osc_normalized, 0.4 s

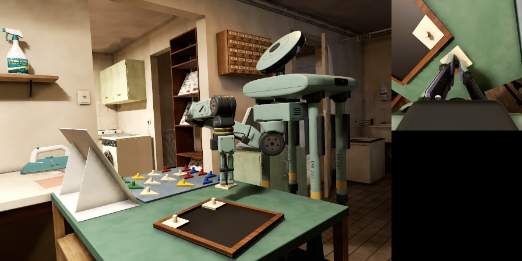R 612 117 73, -1 -1 -100, -50 -87 1, 9. Base. Camera 1194 773 294, -58 -81 -6, -81 58 -5

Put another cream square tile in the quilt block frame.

[0.166, 0.644, 0.000, 0.000, -0.007, 0.039, 1.00, 0.000, 0.000, 0.000]
